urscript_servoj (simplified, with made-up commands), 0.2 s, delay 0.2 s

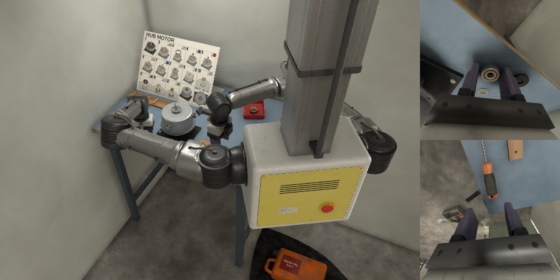R joints 91 -12 -93 95 91 -87 -126, 333 194 948, 0 0 -100, 80 -60 0, 52. L joints 89 61 -112 74 96 -67 7, 548 512 818, 0 0 -100, 9 100 0, 41. Torso joints 273. Base. Camera -666 279 1922, 72 -3 -69, -9 -100 -4
right: servoj([1.5918, -0.2111, -1.6145, 1.6633, 1.5859, -1.5209, -2.1943])
right: rq_move(114)
left: servoj([1.5478, 1.0616, -1.9628, 1.2981, 1.6784, -1.1715, 0.1235])
left: rq_move(145)
set_torso([0.273])
set_base([0.000, 0.000, 0.0000])

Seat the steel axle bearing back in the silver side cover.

left: servoj([1.5487, 1.0620, -1.9626, 1.2986, 1.6784, -1.1726, 0.1237])
left: rq_move(253)
set_base([0.000, 0.000, -0.0001])
